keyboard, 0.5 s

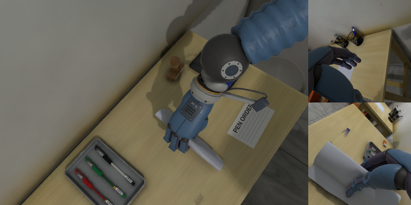R 32 606 192, 1 100 1, -71 1 -71, 13, tips 15 27 144, 23 56 142, 6 56 142, -10 56 138. L -305 430 -396, 0 100 0, 100 0 8, 116, tips 15 27 139, 23 -111 142, 6 -111 142, -10 -112 137. Camera 670, -9 90 43, 100 10 0

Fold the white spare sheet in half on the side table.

R> d1 r2 x1
